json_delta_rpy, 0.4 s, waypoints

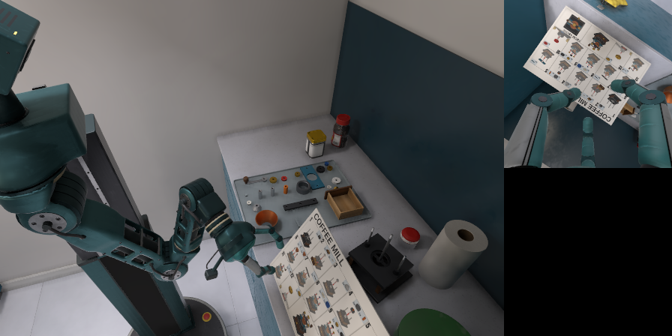R 267 385 318, 30 56 -77, -95 25 -19, 63, tips 0 -22 153, 42 24 153, -42 24 153. Base. Camera 610 218 991, -68 27 -68, 41 91 -4

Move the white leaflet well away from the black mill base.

{"arm": {"position": {"x": 20.1, "y": 30.1, "z": 5.4}, "rotation": {"roll": 17.7, "pitch": 8.7, "yaw": -14.9}, "index": {"index_x": -0.1, "index_y": -0.5, "index_z": 0.0}, "middle": {"middle_x": 0.1, "middle_y": -0.5, "middle_z": 0.0}}, "base": {"forward": 0.2, "left": 0.0, "turn_left": 0.0}}
